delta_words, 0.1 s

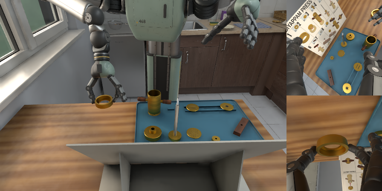R -164 397 589, 3 87 -48, 100 -3 1, 62, tips 0 -45 145, 23 78 145, 0 35 146, -23 78 145. L 243 166 550, -56 66 -51, -47 26 84, 126, tips 0 76 145, 23 -74 147, 0 -74 147, -23 -74 147. Base. Camera 505, -2 55 84, 100 3 0

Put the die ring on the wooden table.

R down 10 away 1 close 15t500524496i500500500m500467490r500500500 L left 1 B500500500
